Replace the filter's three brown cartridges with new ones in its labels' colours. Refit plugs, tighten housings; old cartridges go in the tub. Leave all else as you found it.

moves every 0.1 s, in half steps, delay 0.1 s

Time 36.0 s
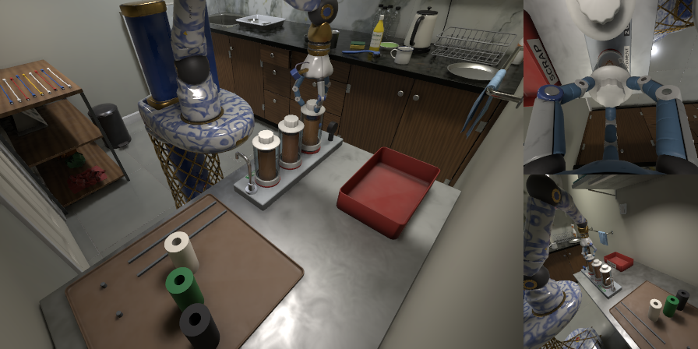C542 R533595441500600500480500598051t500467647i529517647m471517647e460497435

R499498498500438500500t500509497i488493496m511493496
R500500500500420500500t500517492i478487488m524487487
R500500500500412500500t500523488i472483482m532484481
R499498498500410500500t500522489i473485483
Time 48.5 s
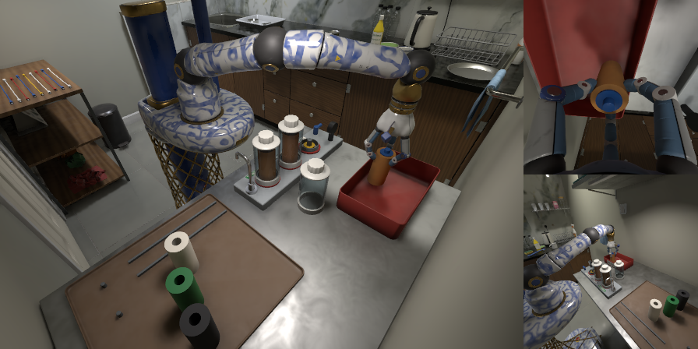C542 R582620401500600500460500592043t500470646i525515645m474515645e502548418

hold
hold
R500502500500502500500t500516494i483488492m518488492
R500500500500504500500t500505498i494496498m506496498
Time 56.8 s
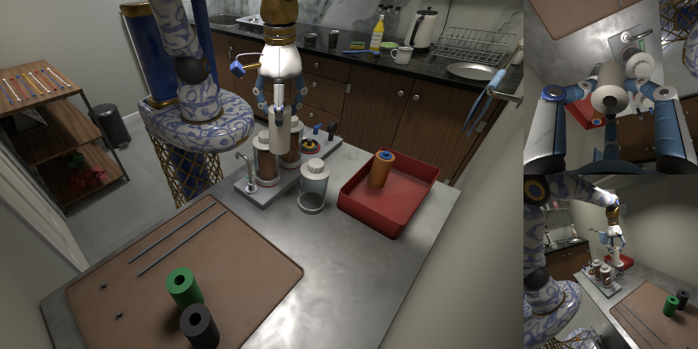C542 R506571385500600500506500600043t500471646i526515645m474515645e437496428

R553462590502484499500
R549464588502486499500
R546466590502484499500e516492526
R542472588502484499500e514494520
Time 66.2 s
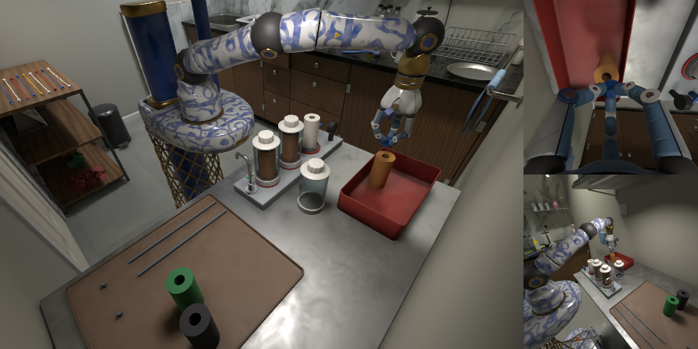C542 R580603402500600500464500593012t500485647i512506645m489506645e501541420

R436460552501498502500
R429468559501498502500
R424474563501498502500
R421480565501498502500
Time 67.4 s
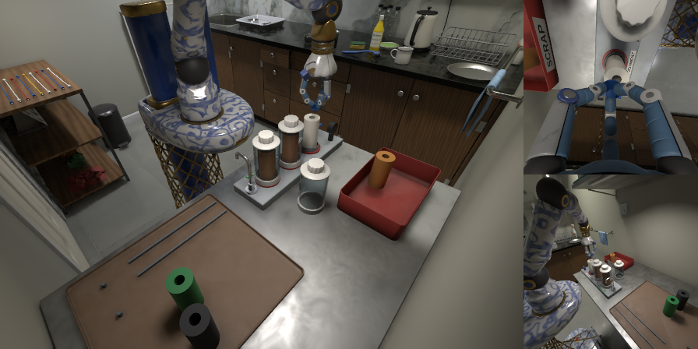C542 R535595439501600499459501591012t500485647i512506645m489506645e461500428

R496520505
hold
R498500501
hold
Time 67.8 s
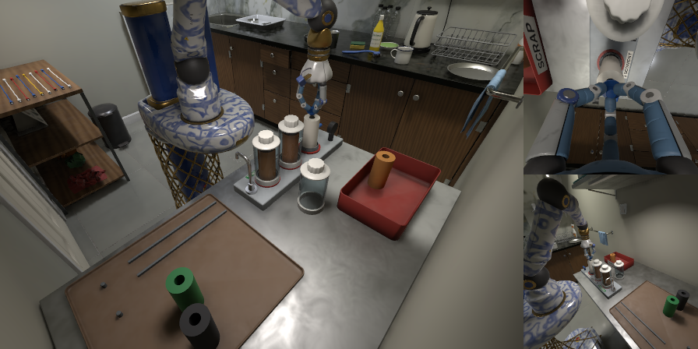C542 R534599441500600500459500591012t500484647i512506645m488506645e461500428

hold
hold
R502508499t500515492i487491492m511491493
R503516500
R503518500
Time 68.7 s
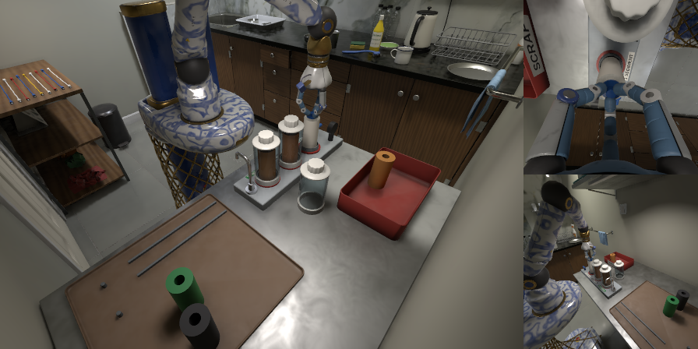C542 R534603441500600500459500591012t500484647i512506645m488506645e463502427

hold
hold
R500504500500502500500t500508497i493495497m506496497
R500502500500504500500t500499500i499500500m501500500
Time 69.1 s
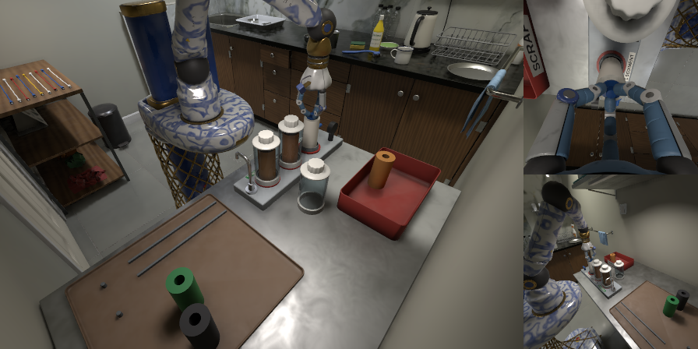C542 R534604441500600500459500591012t500484647i512506645m488506645e463502427

R499502498501504502500i501500500m499500500
R499500498501504502500t500498500i502501500m499501500
R499478496500500500500t500498500m498501500
R499452491500494500500t500497500i502502500m498502500
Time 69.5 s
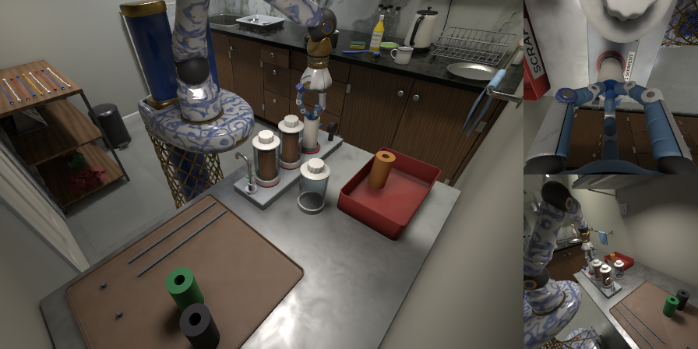C542 R534603440500600500462500592016t500483647i513507646m487506646e463502427

R497442478500494500500t500492499i508505500m492505500
R495446462t500487500i513508501m488508501
R493456444t500485500i515509501m485510501
R492468425500498500500
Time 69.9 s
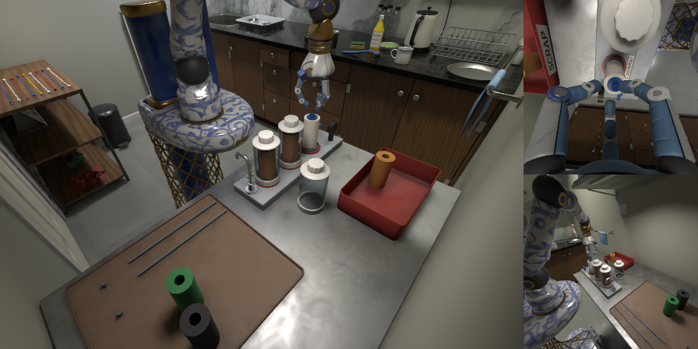C542 R533593435500600500459500591030t500475647i519511646m481510646e458499429

R490480409
R488488399i503502500
R487496394
R488504392500498500500
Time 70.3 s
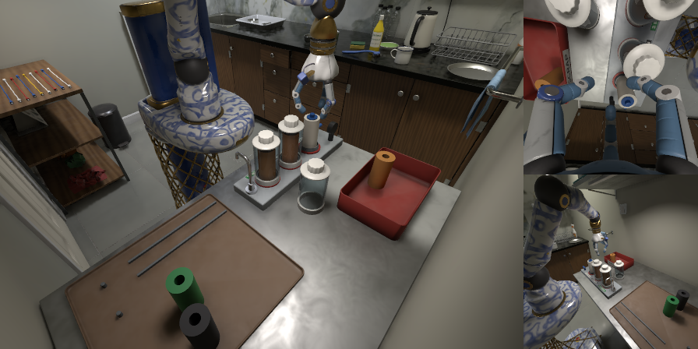C542 R531587416500600500458500591054t500465647i530517647m470517647e453501424

R489512393
R488520396
R490530409e500538454
R492538425
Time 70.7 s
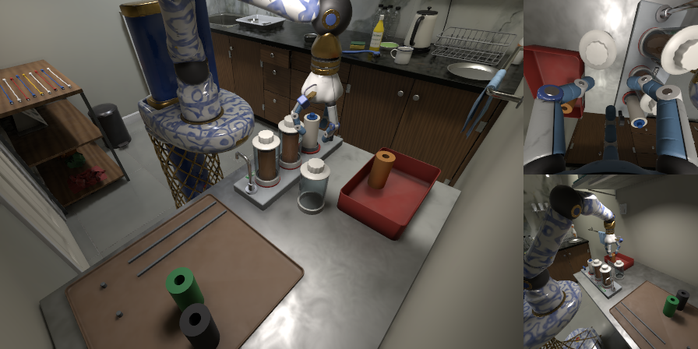C542 R528591390500600501457499590055t500465647i531518647m470518647e452507414

R494542453497498500500
R497538478
R500524493
R500508497
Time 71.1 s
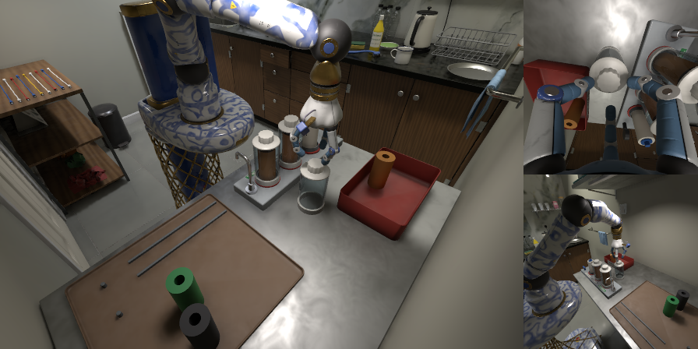C542 R527599381500600501456500590055t500465647i531518647m470518647e453514407

hold
hold
hold
R502518496
R501534492
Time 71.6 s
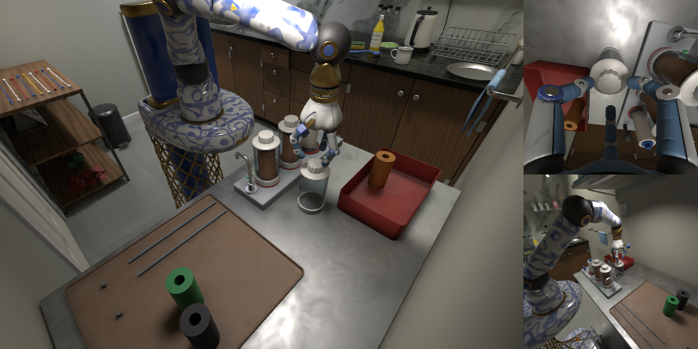C542 R527600381500600500456500590055t500465647i531518647m470518647e453514406

R503536493
R500528497
R500516500
hold
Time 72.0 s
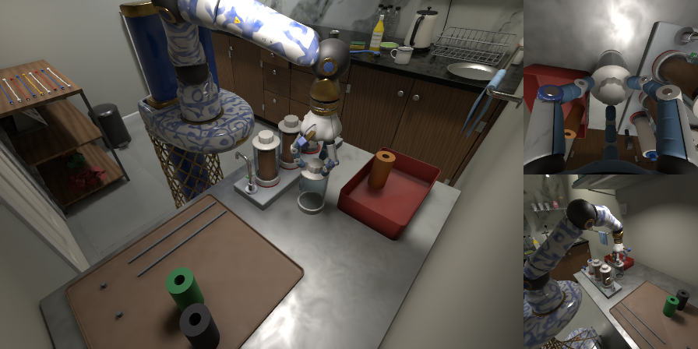C542 R528607380500600500456500590055t500465647i531518647m470518647e454517404

hold
hold
Rt500506500i495497500m505497500
Rt500512500i490494500m510494500
Rt500512500i489494500m511494500
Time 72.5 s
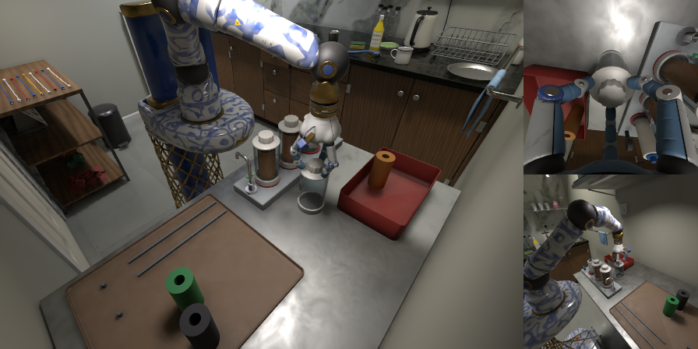C542 R528608380500600500456500590053t500466647i530517647m470517647e454517404

Rt500505498i494497498m506497498
Rt500511494i485491492m516491492
Rt500520489i473485483m528484483
Rt500526486i468482478m533481478
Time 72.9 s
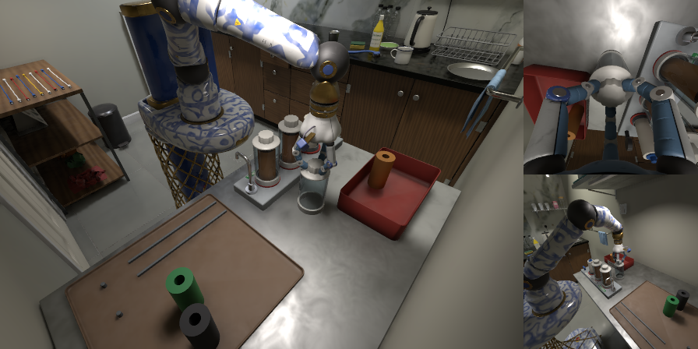C542 R528608380500600500456500590038t500474647i524513647m476514647e454517404

Rt500525487i468483479
R500488500i468483479m533481478
R500466500500498500500t500525487i467483479m533481477
R501442504500490500500t500526486i467482478m534481476
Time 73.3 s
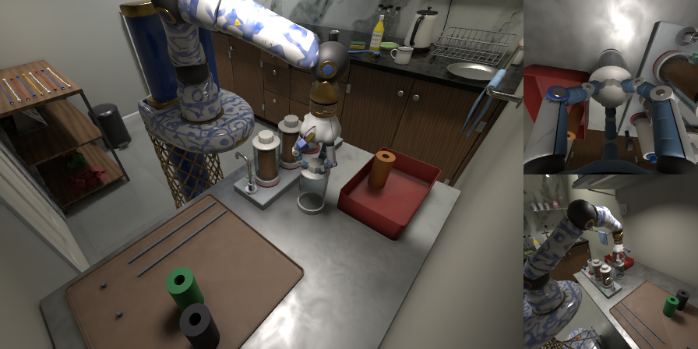C542 R528608380500600500456500590034t500476645i522512645m478513646e454517404

R503422508500480500500i466482477m534480475
R510414515500476500500t500527486m535480475
R521418530501474502500
R531428544501474502500
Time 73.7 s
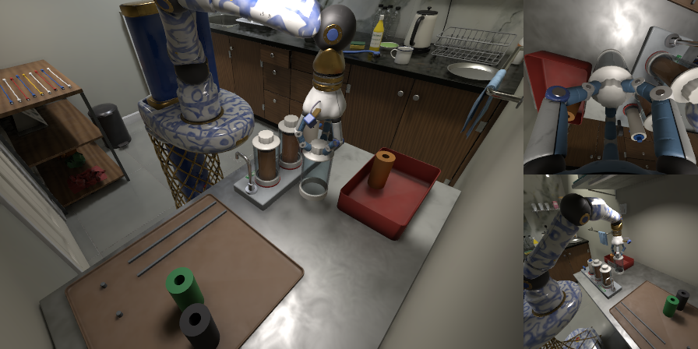C542 R529591381501600500445500584034t500476645i522512645m478513646e453512408

R540438557500472500500
R545446568500470500500e527496515
R547454575500472500500
R542456581500472500500
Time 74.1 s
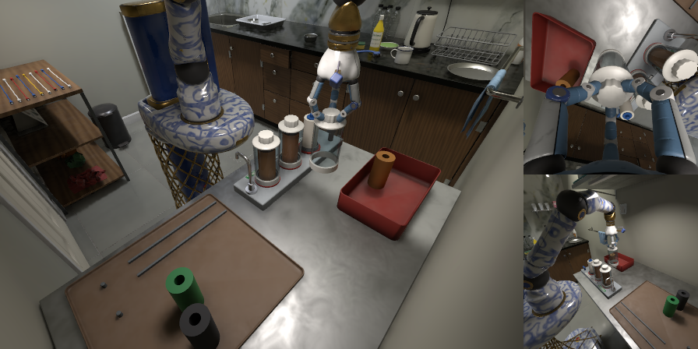C542 R536578391500600500431500572034t500476645i522512645m478513646e458510412

R527456588500470500500
R511458590500470500500
R494458589503470500500
R481458591503470500500
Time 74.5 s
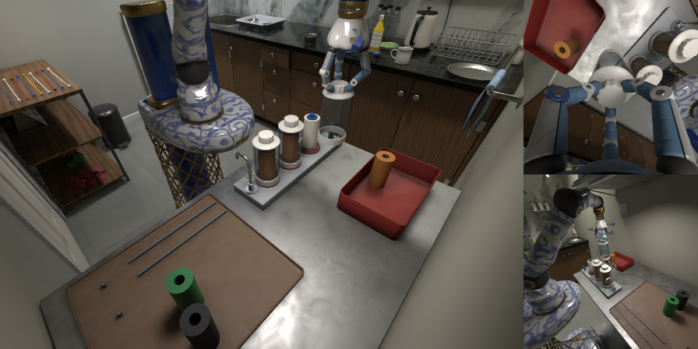C542 R543568412500600499415500553034t500476645i522512645m478513646e462507419

R468460588500472500500
R463470584500472500500
R466486577501476502500
R474502557503480500500t500526486i465482476m535479474
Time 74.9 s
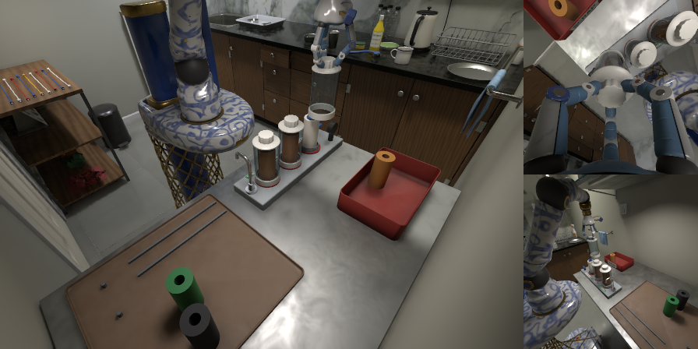C542 R537559432500600499405501532034t500477645i522512645m478513646e456500427

R483518531503486500500
R492520513501492502500e498506490
R498512504
hold
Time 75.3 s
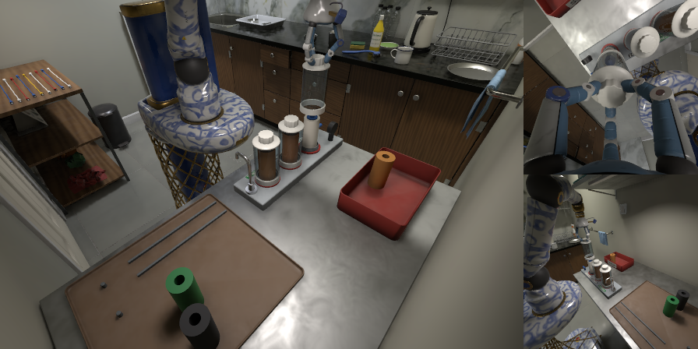C542 R533562440500600500402500521034t500476645i522512645m478513646e453498428

R500498500502500499500
hold
hold
hold
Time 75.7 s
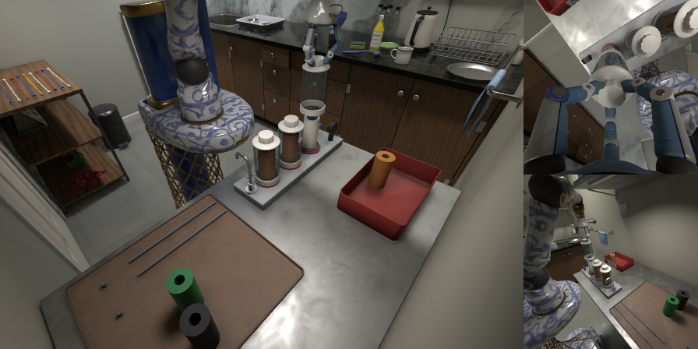C542 R534562441500600500402500521034t500476645i522512645m478513646e453499427

R500526500500486500500
R500554500500474500500
R502572499500470500500
R500580500500470500500
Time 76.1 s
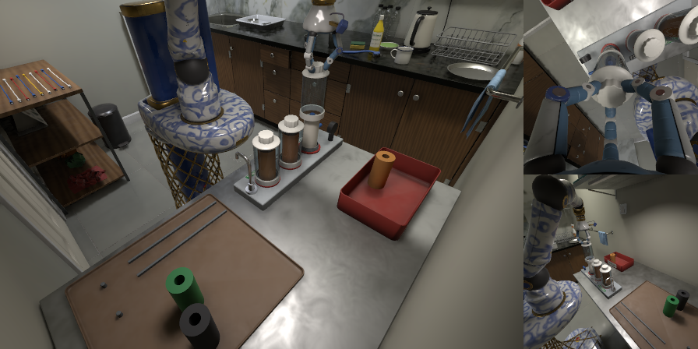C542 R534569441500600500401500511034t500476645i522512645m478513646e454501424

R500584500500470500500e519540447
R499582498499472498500e521546446
R500568500499484498500
R498554501500494500500
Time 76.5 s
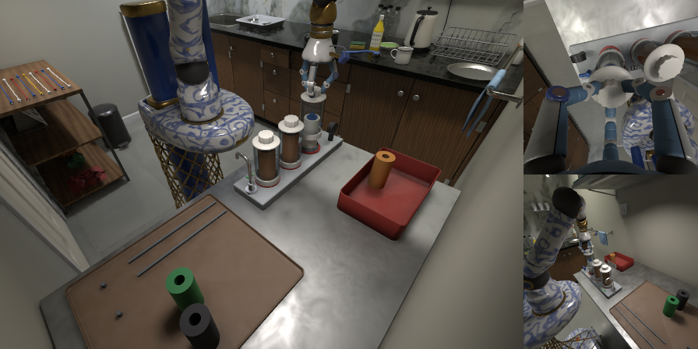C542 R534587441500600500401500488034t500476645i522512645m478513646e458509415

R500536500
R499524498
R499510498
R496506501i465484477m535480475
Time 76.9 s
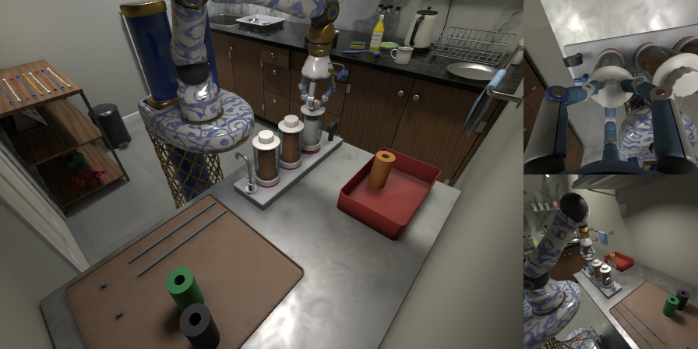C542 R534596441500600500401500485034t500476645i522512645m478512645e461511412

hold
hold
R497506500500522500500
R496504498500548500500
R496504498498576501500
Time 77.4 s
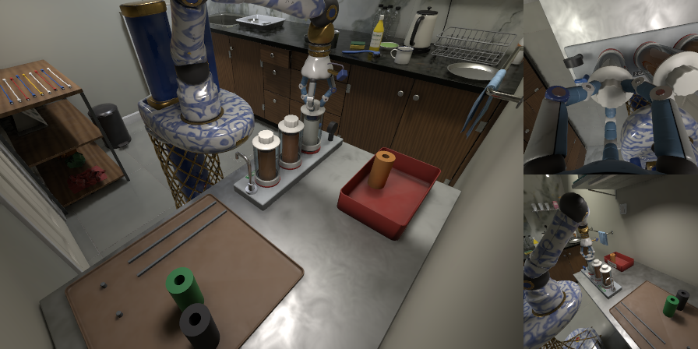C542 R534596441500600500400500492034t500476645i522512645m478513645e460511413

R495504496500596503500
R495504496501604502500
R496504498500606500500
R496504498498606501500
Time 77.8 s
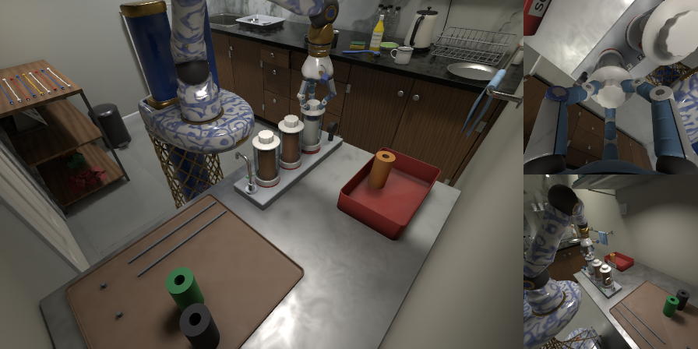C542 R534596440500600501416500554034t500476645i522512645m477512645e460504421

R496504498498606501500
R496504498500608500500
R496504498501608502500
R497502500501606502500
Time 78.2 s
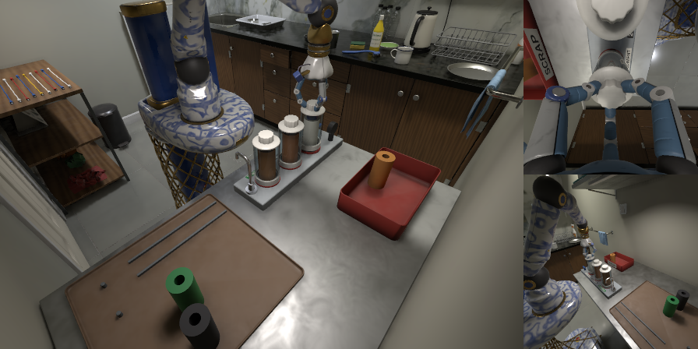C542 R534596440501600500481500598034t500476645i522512645m477513645e460498432

R497502500500604500500
R497502500500606500500
R497502500501606502500e505494521
R497502500501606502500
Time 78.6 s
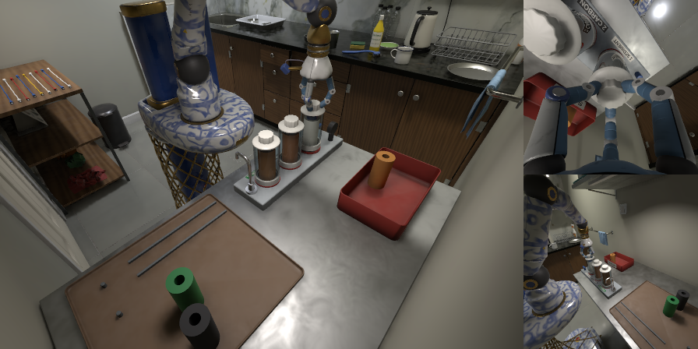C542 R533596440501600500548500588034t500477645i522513645m477513645e461495439

R499502498500606500500
R500502500500608500500
R499502498501606502500
R499502498501606502500
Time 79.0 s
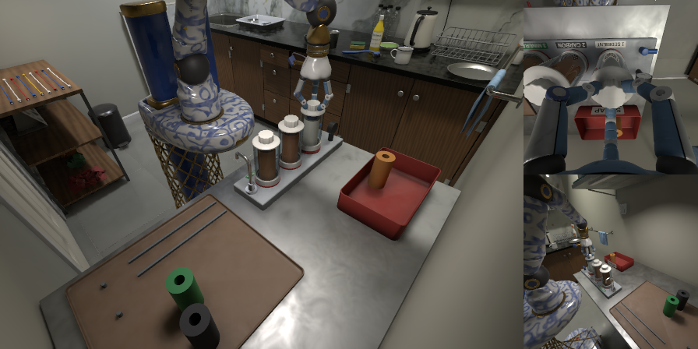C542 R533596441501600500599499517034t500477645i522513645m478513645e461494444

R499502498500604500500
R499502498500606500500
R499502498500606500500
R499502498500606500500
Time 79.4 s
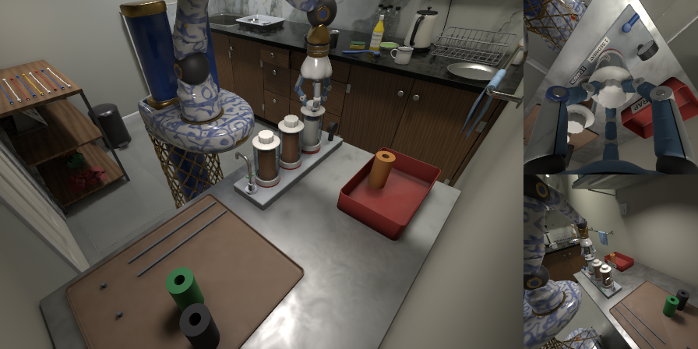C542 R533597441500600500581500442034t500477645i522512645m478513645e462493448

R499502498503606500500
R500502497503608500500
R499502498500606500500
R499502498500606500500
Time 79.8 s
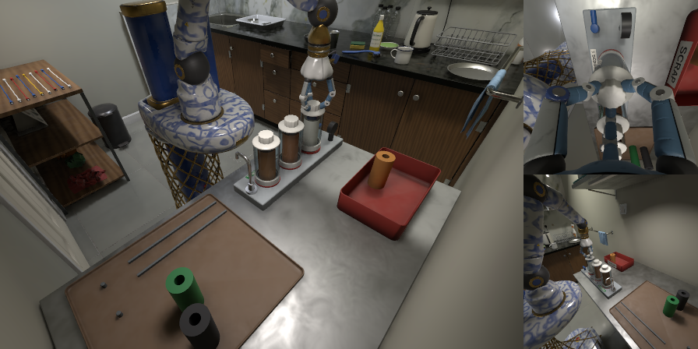C542 R534597441500600500515500401034t500476645i522512645m478513645e463493451

R498502497500608500500
R498502497500606500500
R499502498501606502500
R499502498503606500500
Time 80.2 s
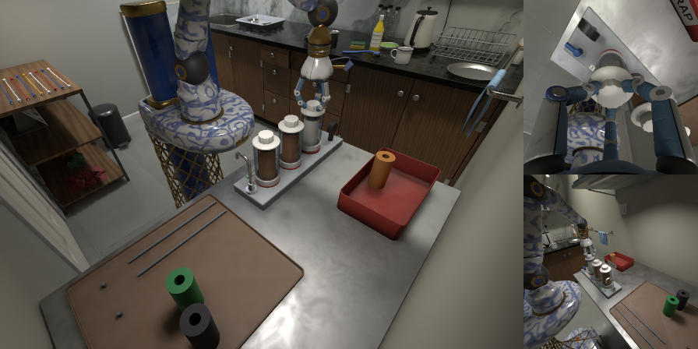C542 R534597441500600499440500420034t500476645i522512645m478513645e464493454

R498502497500600500500
R497502500500576500500
R497502500500550500500
R497502500500538500500
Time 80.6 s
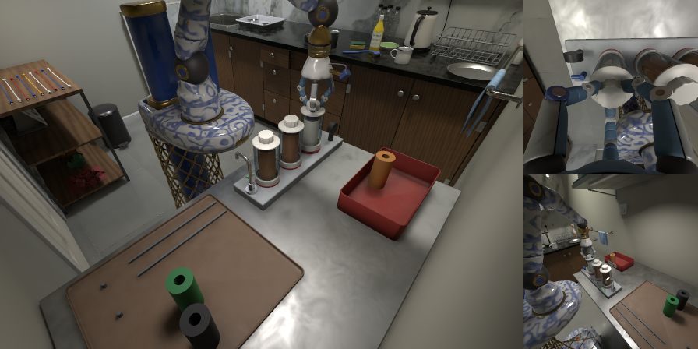C542 R534597441500600500403500478034t500476645i522512645m478513645e465493455

R497502500500536500500
R497502500500536500500
R497502500501534502500e508500521
R499502498501522502500
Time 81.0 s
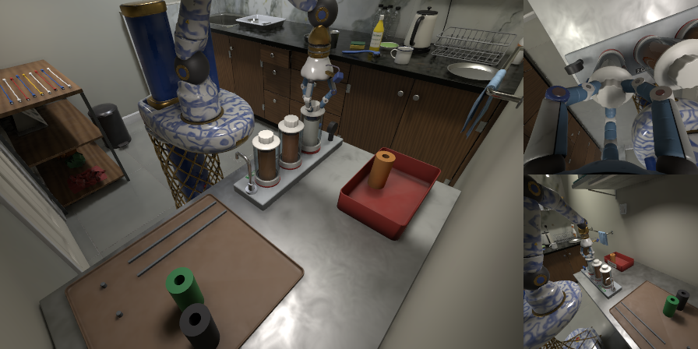C542 R534597440500600500400500502034t500476645i522512645m478513645e465493456

R498502501500508500500
R497502500
hold
Rt500521490i471486483m530483481
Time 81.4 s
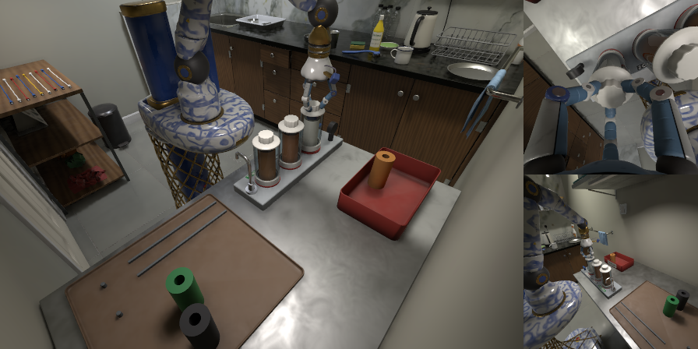C542 R534597440500600500401500515034t500476645i522512645m477512645e466493459

Rt500508497i488495495m513493495
R497500500t500499500i500500501m500500501
R498500501500494500500t500499500i501501500m499501500
R500500500500488500500t500499500i501501500m499501500
R500500500500474500500t500499500i501501500m499501500
R498498501500456500500t500495500i504502500m497503500
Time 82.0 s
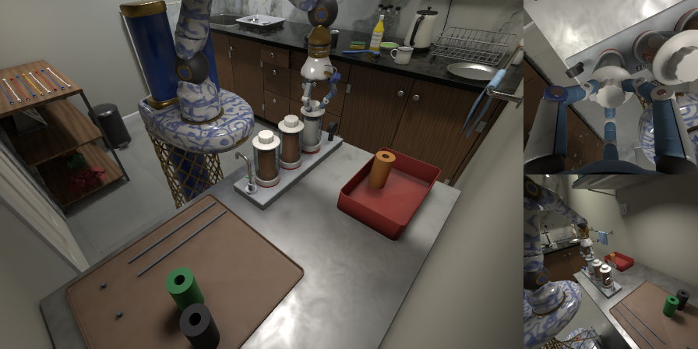C542 R534597440500600500401500511039t500473645i523513645m475513646e465493459

R498496501500430500500t500492500i507504500m495504500
R498496501499408498500t500492501i506504501
R500498500499402498500t500495501
R499498498500400500500
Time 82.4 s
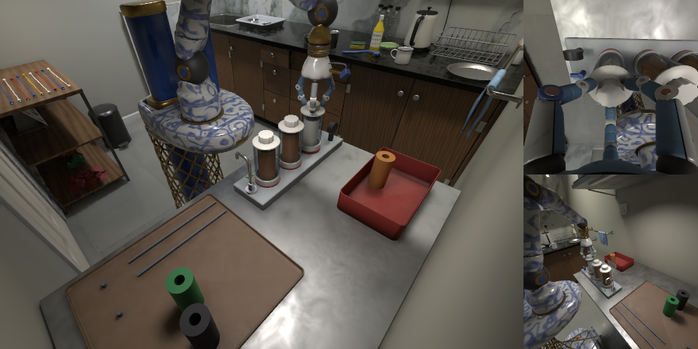C542 R533596440500600500405500470049t500468645i528516646m472516646e465493458

R499500498500398500500
R500500500500398500500
R500500500500398500500
R500500500500398500500
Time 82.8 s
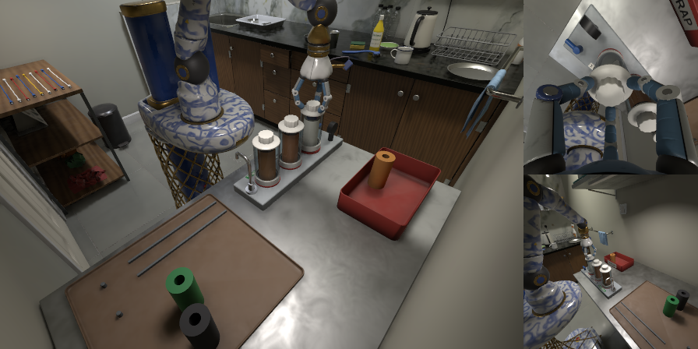C542 R533596440500600500453500412055t500464646i530518647m469517646e464493456

R500500500500398500500
R500500500500398500500
R500500500500398500500
R499500498499398498500i501500500
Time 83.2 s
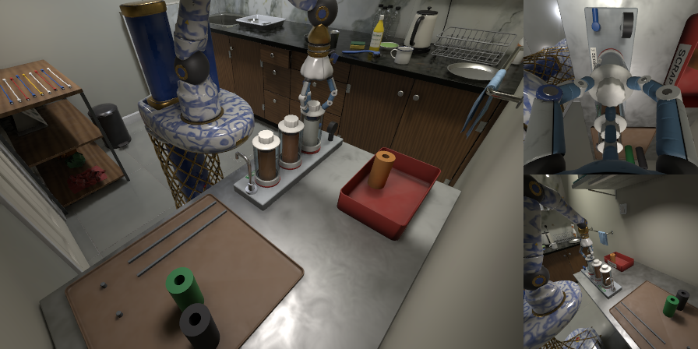C542 R533596440500600500529500404055t500464646i530518647m469517646e464493454

R500498500499398498500
R500498500500398500500
R500500500500400500500
R500500500500400500500
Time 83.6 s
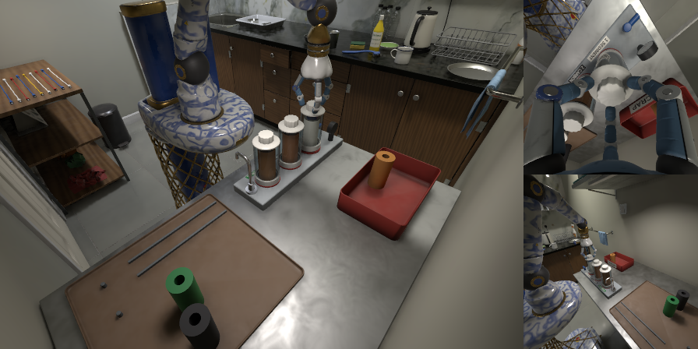C542 R533596440500600500592500462055t500464646i531518647m469517646e463493453

R500500500500398500500
R500500500500398500500
R499500498500398500500
R499500498500400500500
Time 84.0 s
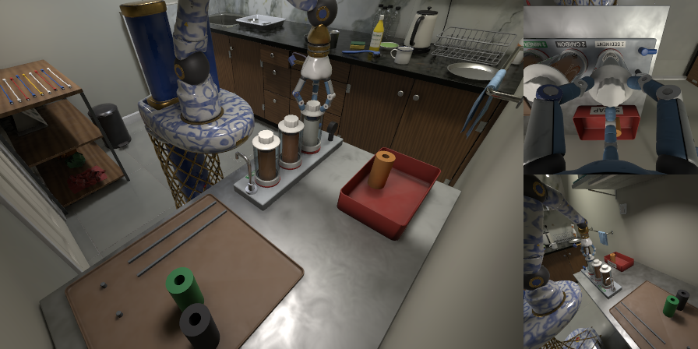C542 R533596440500600500593500538055t500464646i531518647m469517646e463493450

R500500500499398498500
R500500500499398498500
R498500501498398501500
R500500500498398501500
